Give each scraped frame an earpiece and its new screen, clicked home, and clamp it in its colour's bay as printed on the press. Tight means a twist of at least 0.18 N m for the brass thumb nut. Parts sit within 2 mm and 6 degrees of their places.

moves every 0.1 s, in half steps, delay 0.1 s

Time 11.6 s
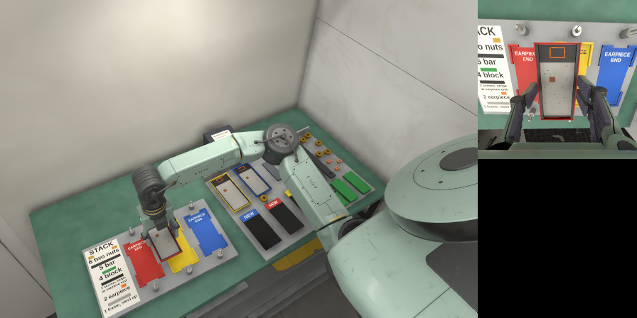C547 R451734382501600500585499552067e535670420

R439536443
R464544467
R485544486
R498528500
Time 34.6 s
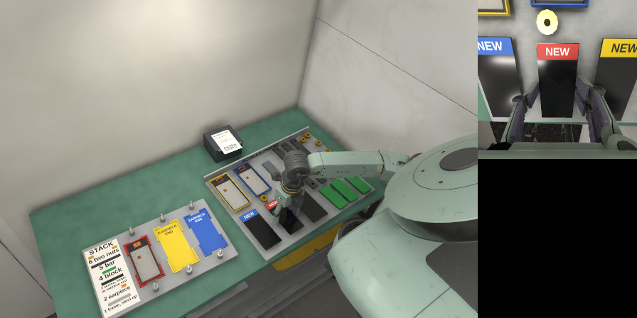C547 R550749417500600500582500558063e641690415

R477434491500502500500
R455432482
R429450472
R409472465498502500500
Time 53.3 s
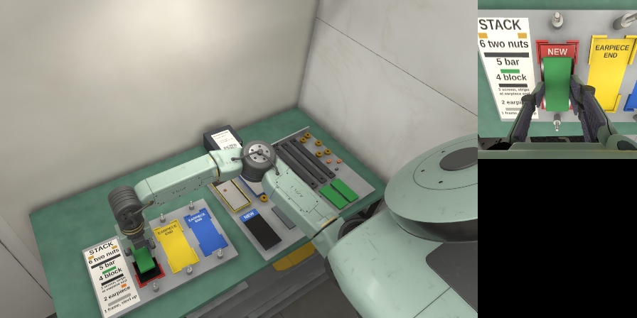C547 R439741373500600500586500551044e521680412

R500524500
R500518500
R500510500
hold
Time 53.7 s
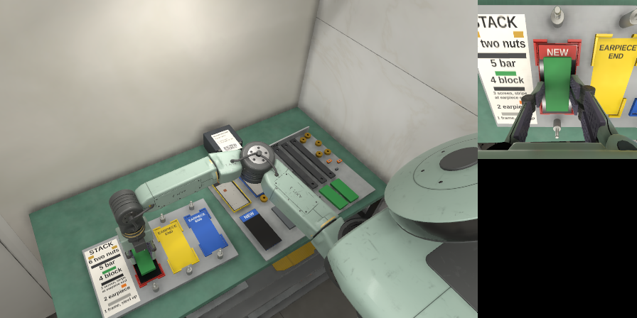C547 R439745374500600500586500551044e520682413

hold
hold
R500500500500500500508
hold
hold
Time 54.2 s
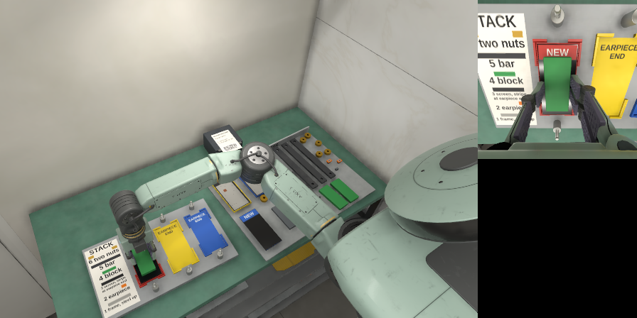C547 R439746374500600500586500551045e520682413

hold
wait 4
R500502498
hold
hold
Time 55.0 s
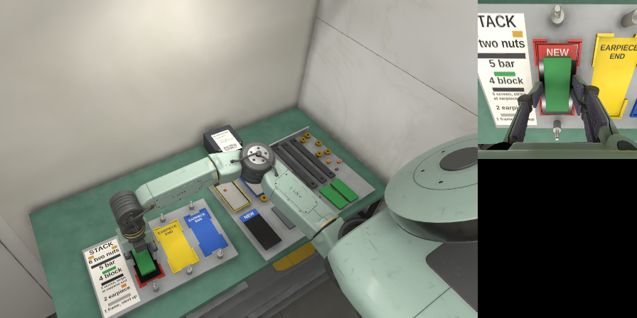C547 R439746373500600500586500551052e520682413

hold
R502476500
R505450503
R521432517
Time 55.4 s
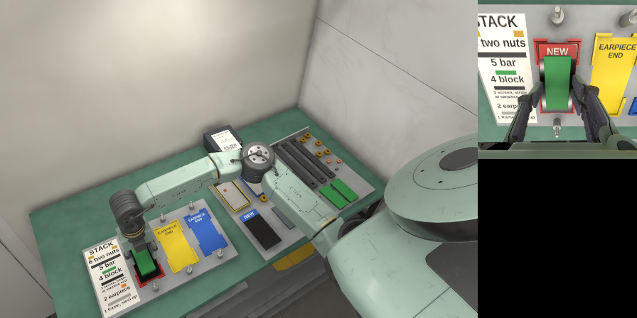C547 R439743373500600500586500551052e521681413

R539434535500500500496
R560454552
R575476566500500500496
R583492570498498498500e588500555
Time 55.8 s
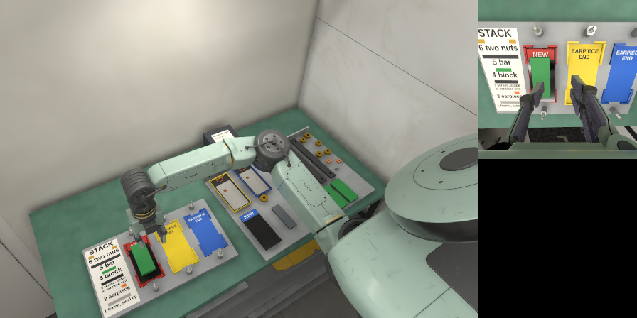C547 R449731382499600500586500551047e529674417

R585494570498498498497e589502549
R586494573e595500544
R584494572e594496536
R582494572500498498500e595502532
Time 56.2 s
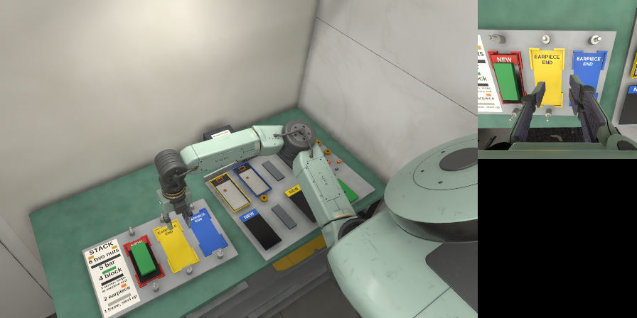C547 R467730397500600500586501552043e549674428

R583494570500498498496
R584496572500498498500
R584498572
R584498572500498500500
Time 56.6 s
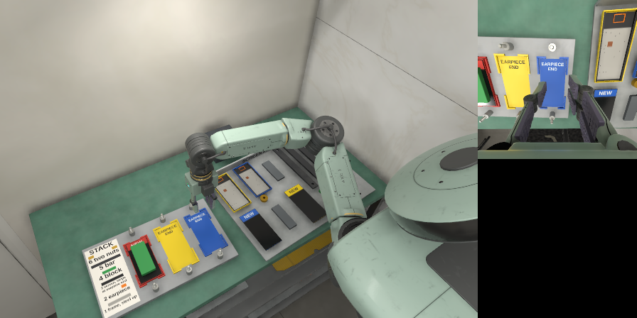C547 R484729412500600500585500553039e569674434

R585498570500498500497
R585498570
R584498572
R584500572500498498500e584518490
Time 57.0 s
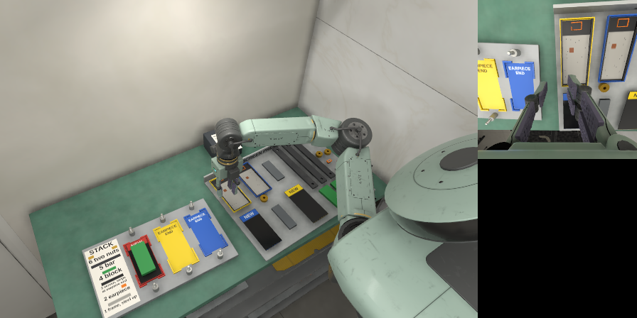C547 R502728427499600500584501554036e590676434

R584502572e579518487
R586502573e575518484
R584502572
R583504570
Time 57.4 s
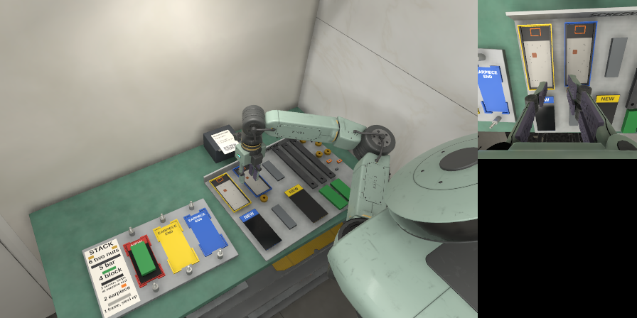C547 R520728442500600500584500554036e608679432

R584506572500498498500
R584506572
R586506573
R583506570502498500500
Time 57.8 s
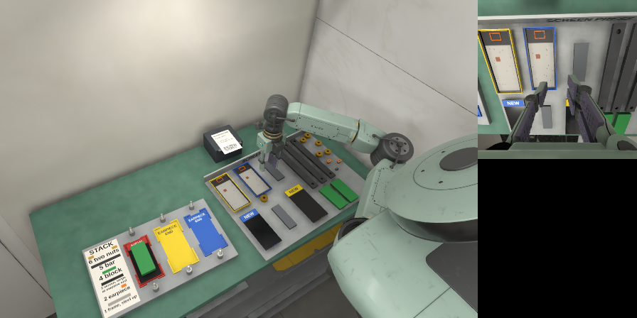C547 R538730457500600499583500555036e621682427

R584506572
R585506570
R586506573500498498500
R581508569
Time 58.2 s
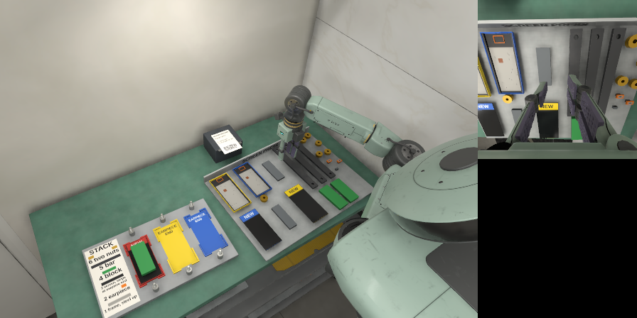C547 R556731472499600500583501556036e629685422

R576508564
R555516547
R531522525
R510518510
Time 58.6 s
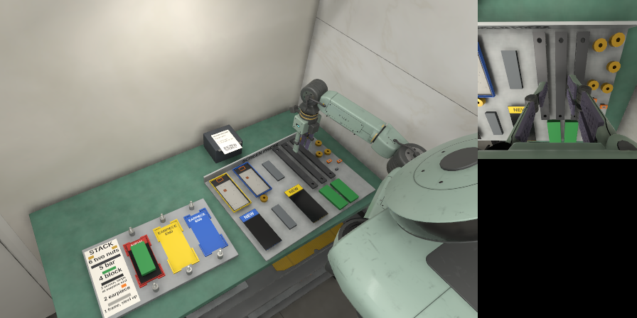C547 R570733484500600499582501557036e632686421

hold
hold
hold
hold
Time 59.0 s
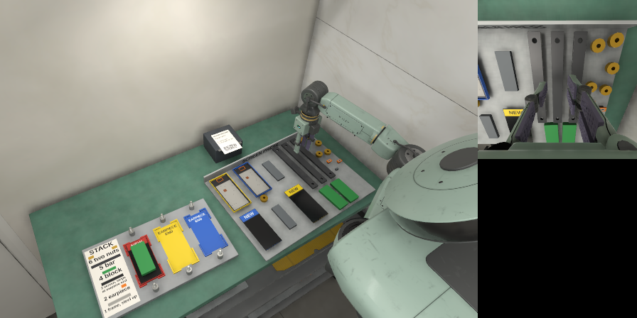C547 R570735485500600500582500557036e633687421

hold
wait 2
R509508488e514512491
R518516475
R518528473
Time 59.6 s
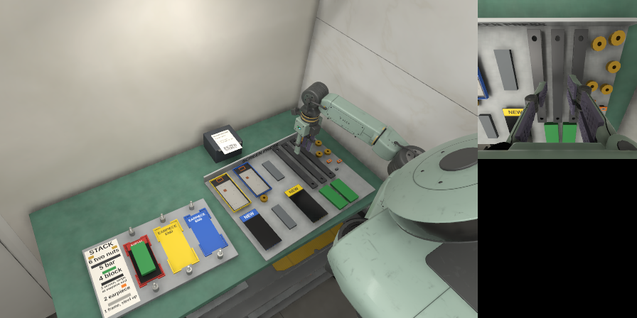C547 R571736483500600500582500557036e634688420

R515536481
R507542489
R503538497
R500532498
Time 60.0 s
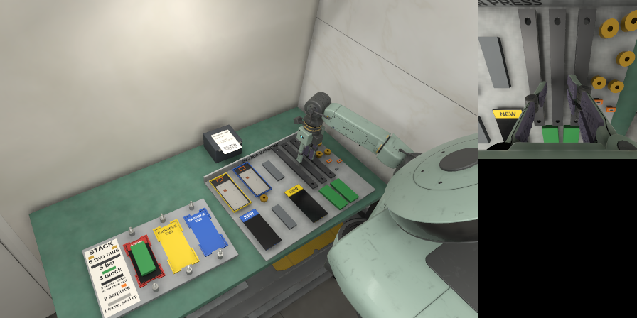C547 R574744479500600500582500557036e638692417

R500524500
R500512500500498500500
R500504500
hold
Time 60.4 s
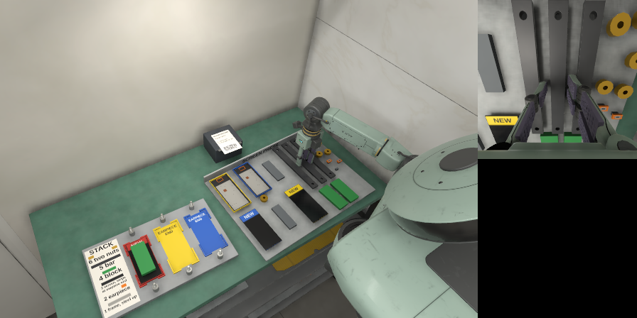C547 R574748479500600500582500557036e639695417

hold
R500500500500500500488
hold
hold
hold
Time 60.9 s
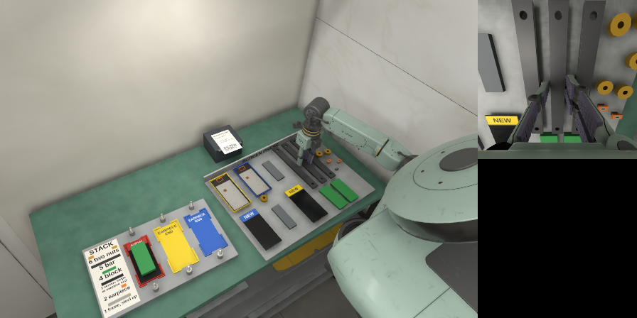C547 R574748479500600500582500558026e639695417

hold
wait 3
R500476500
R498450498
R484430488
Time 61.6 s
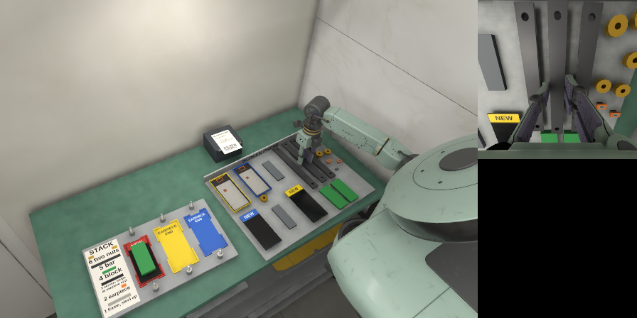C547 R574745479500600500582500558026e639694417

R466426476500502500500
R442446456
R423472440
R415490432
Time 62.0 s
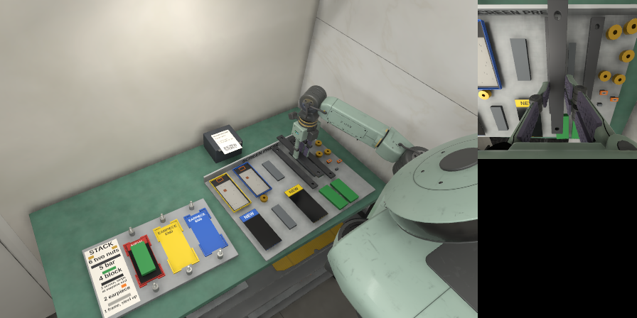C547 R565732473500600500582500557026e636686418

R409492430500502500500e466492523
R411494431e461496526
R411494431
R411494431498502502500
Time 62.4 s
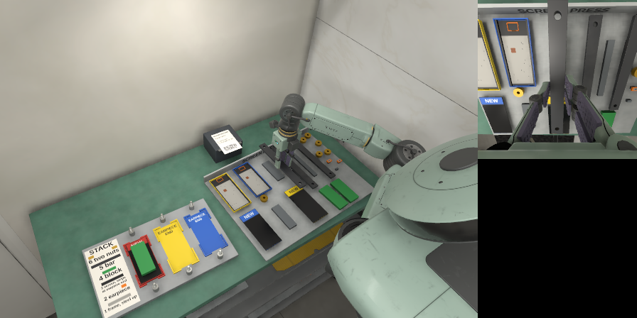C547 R547731458501600501583499556026e630684422

R411492431
R413494431
R412494429
R413496431500502500500
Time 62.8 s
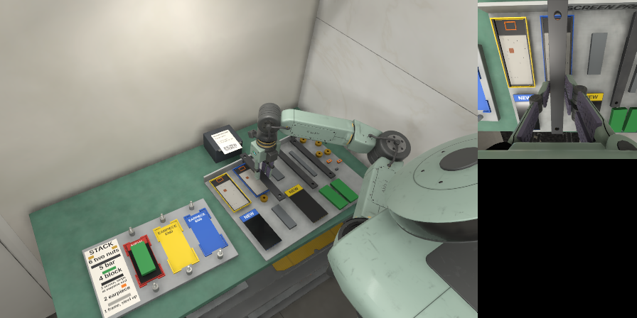C547 R528730443501600500583500555026e618681428

R413496431
R415498432
R415498434500502502500
R411498431
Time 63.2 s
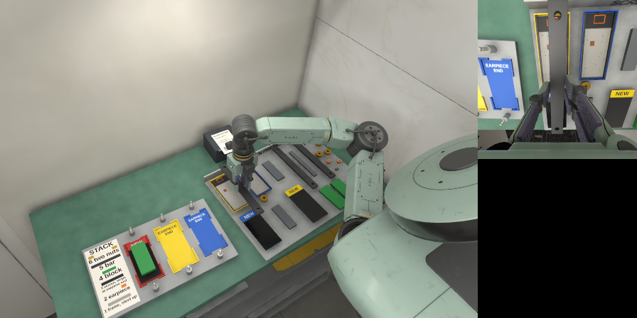C547 R510729429501600500584499554026e602677433

R411500431e406496509
R413502431
R411502431500502502500
R413502431
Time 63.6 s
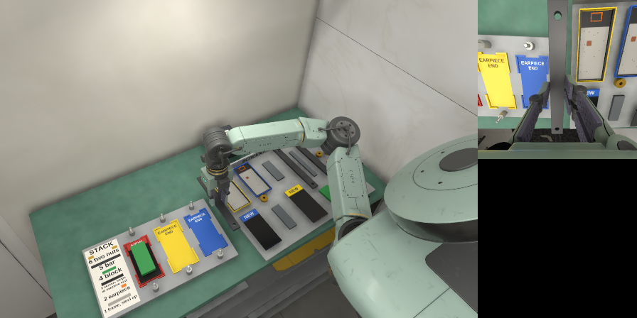C547 R491729414501600500584499554026e581675434

R415504432
R413504431
R413504433500502500500
R411504431
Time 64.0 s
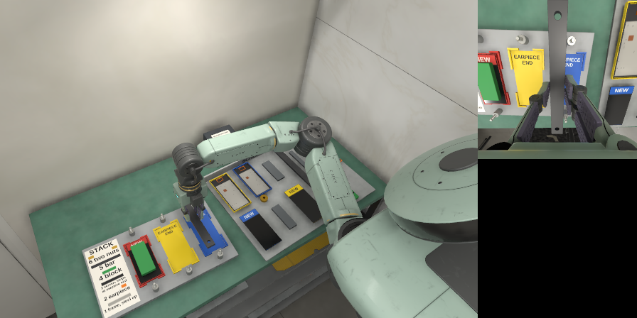C547 R473730400500600500585500553026e560673431

R411506431500502502500
R413506431
R415506434500502502500
R415506434
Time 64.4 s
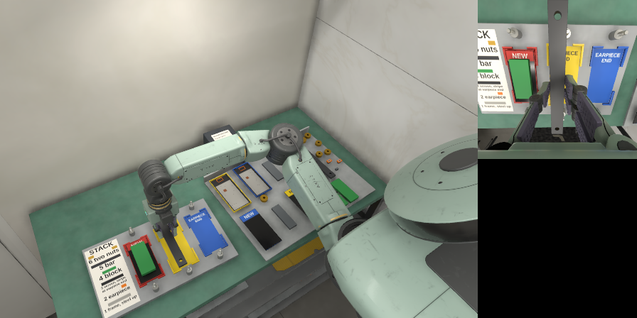C547 R454732385500600500586500552026e539673423

R420508437
R442516456
R468522476
R487516493
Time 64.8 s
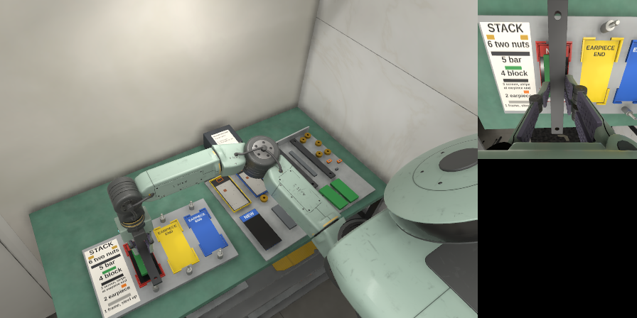C547 R440734374501600500586500551026e522675412

hold
hold
R500498500
hold
hold
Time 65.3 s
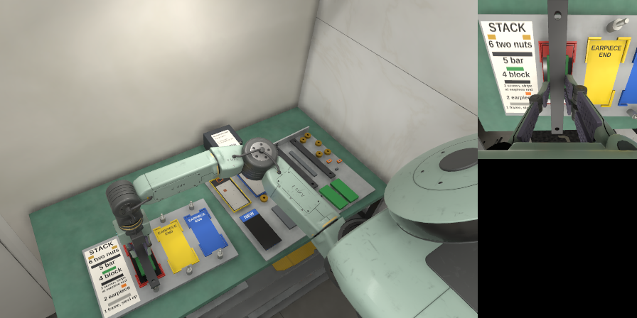C547 R439736373500600500586500551026e521676411

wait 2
R500512500
R502524500e497518505
R502526500
R500520500
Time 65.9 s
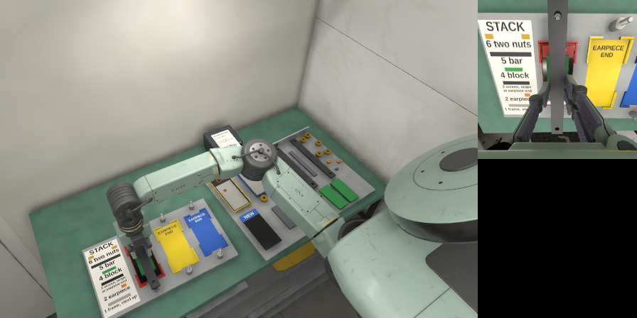C547 R439738373500600500586500551026e521678412

R500518500
R500516500
R500510500
R500504500
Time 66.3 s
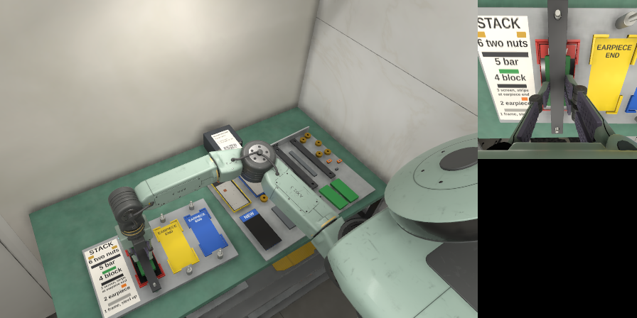C547 R439743373500600500586500551026e521680413

hold
hold
R500500500500500500508
hold
hold
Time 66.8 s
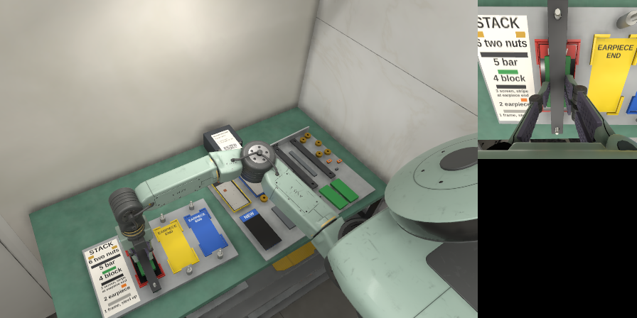C547 R439743373500600500586500551026e521681413

hold
hold
hold
R502476502
R508454508500498500500
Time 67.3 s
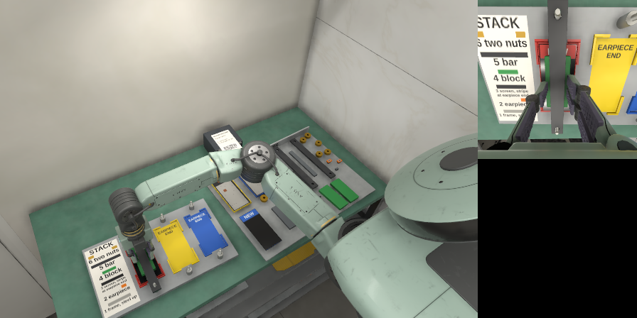C547 R439743373500600500586500551034e521681413

R535450528500492500500
R565468549500484500500
R582480564500480500500
R587490567500478498500
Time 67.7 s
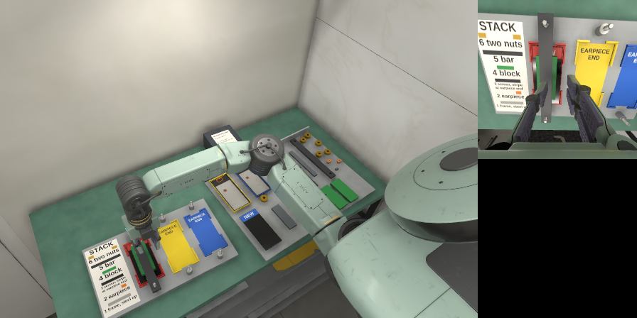C547 R446735379499600500583500556034e528676417

R591494570500478498500
R591496570498478498500
R591494570498478498500
R591494570500476498500e601512535
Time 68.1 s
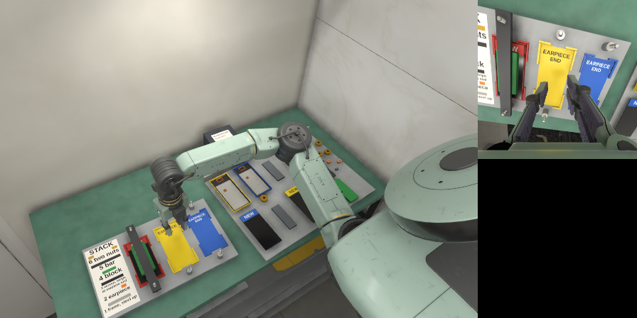C547 R465733393499600500573500568034e548675428

R592494572500476500500
R589496569500478500500
R589496569500478498500
R589496567500478498500
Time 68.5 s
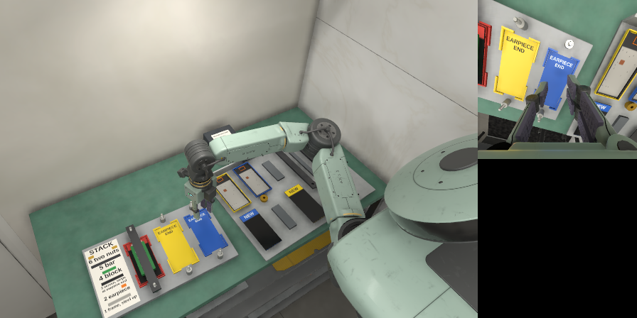C547 R484731408499600500561501580034e571677435

R589498569500478498500
R591498570500478498500
R591500570500478498500
R587498569500478498500
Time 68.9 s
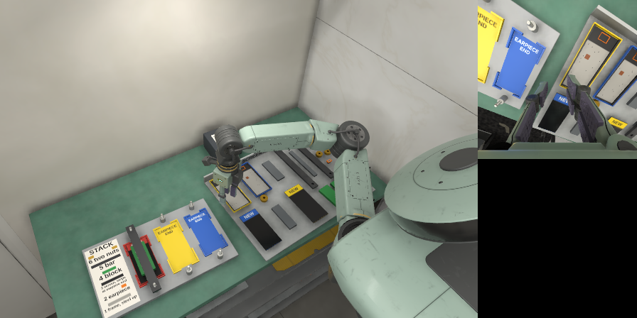C547 R503731423500600500547500588034e592680435

R588500571500478498500e584524484
R589500569500478500500e578528481
R591502570500478500500e580504471
R589502569500478498500e576480464
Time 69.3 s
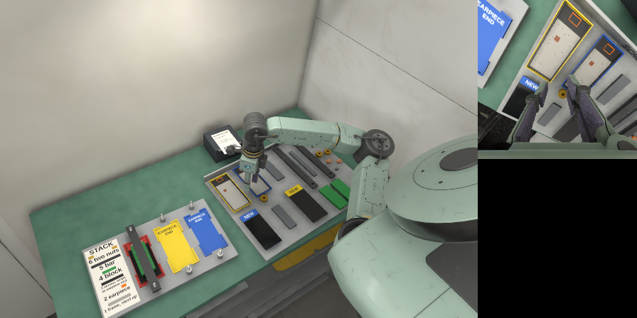C547 R522731437500600500532500595034e611685432

R591502570500478498500
R591504570500476498500
R589504569500478500500
R590504572502478500500
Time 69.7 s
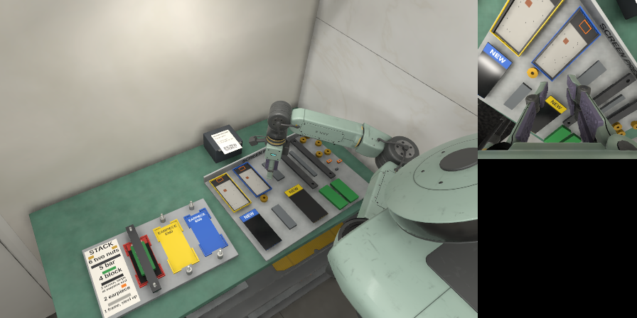C547 R540731452500600499516501599034e626684425

R589506569502478498500
R589508569500476498500e534498475
R589506569500476498500e531480472
R591504570502478498500
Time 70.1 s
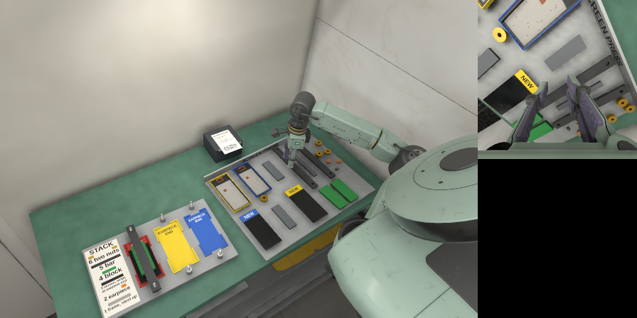C547 R559733466500600499500501600034e635687419

R589504569502478498500
R587506569500478500500
R587508567500478500500
R582508562502480498500
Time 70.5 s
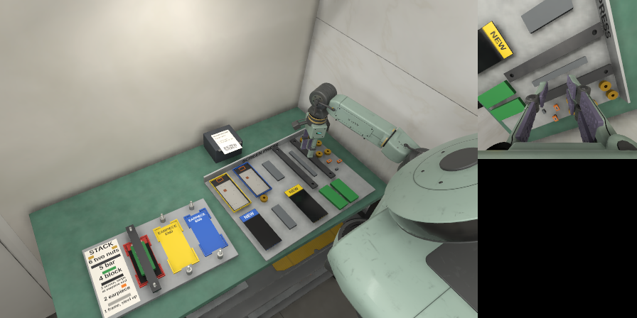C547 R578733481500600499483501599034e639686415

R559516546502484498500
R533524528
R510520510
R502508502502498498500
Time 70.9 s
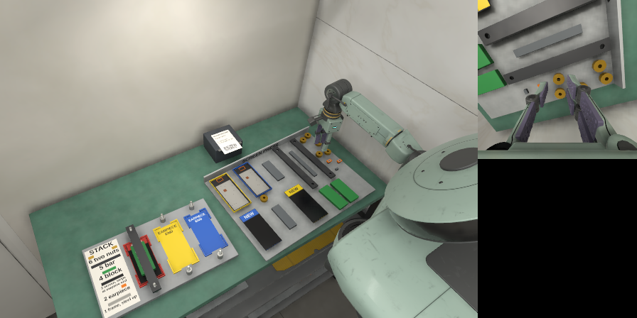C547 R592737491500600499473501596034e640688415

hold
R500498500500500500500
hold
hold
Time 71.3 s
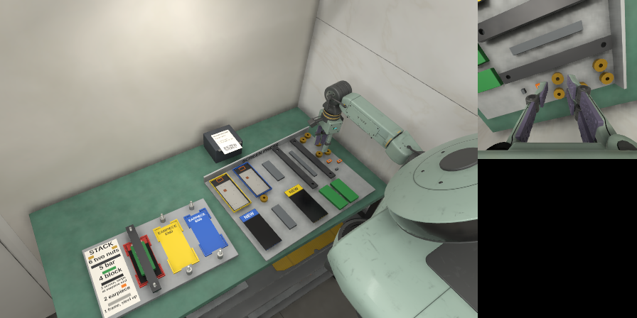C547 R592738491500600500472500596034e640689415

R498500500
hold
hold
hold
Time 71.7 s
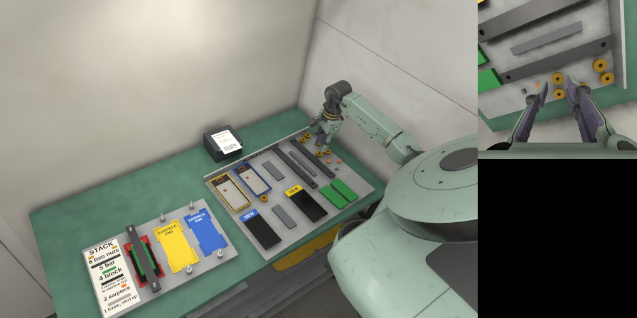C547 R592738491500600500472500596034e640689415

R500512500500516500500
R498526500500530500500
R498536500500528500500
R500540502500518500500
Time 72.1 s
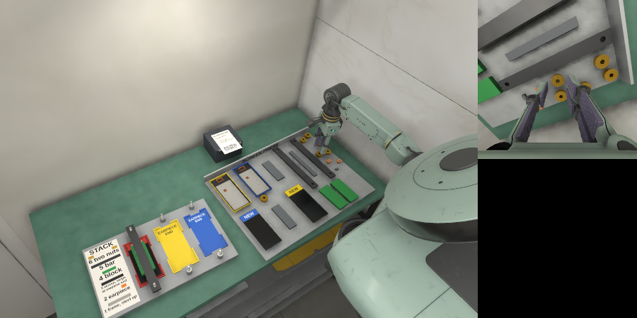C547 R592741491500600500485500599034e640690415

R500538500500510500500
R500530500
R500516500
hold
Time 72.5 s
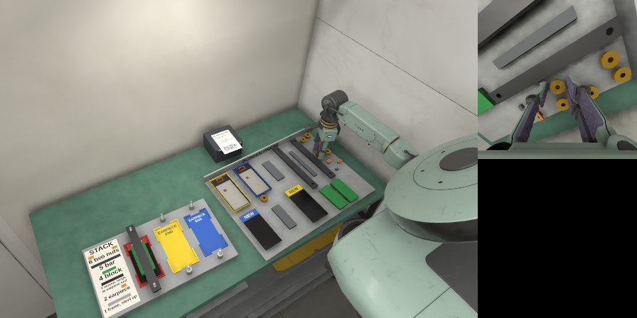C547 R592748491500600500492500600034e640693415

hold
hold
R500500500500500500490
hold
hold
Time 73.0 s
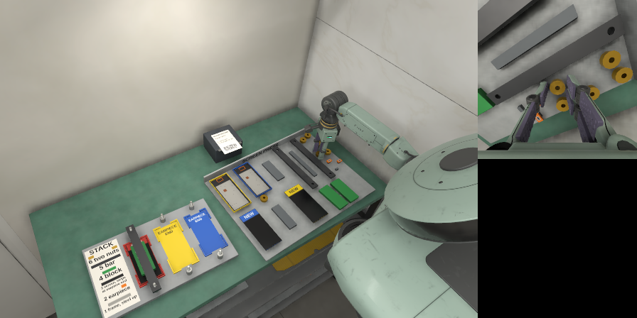C547 R592748491500600500491500600030e640694415

hold
hold
hold
R498476500
R498448500500498500500
